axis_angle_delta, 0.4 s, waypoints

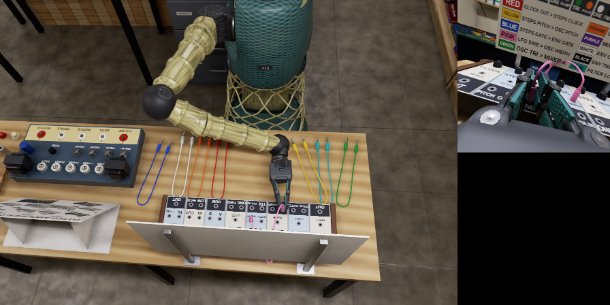R 788 85 927, 100 9 -2, 9 -100 -1, 12. Base. Camera 1233 19 2160, -46 -10 -88, -8 99 -7

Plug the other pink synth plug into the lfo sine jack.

position: 0.1 0.0 -1.4; rotation: -0.63 0.76 -0.16 0.3; gripper: 0.0
base: 0.0 0.0 0.0
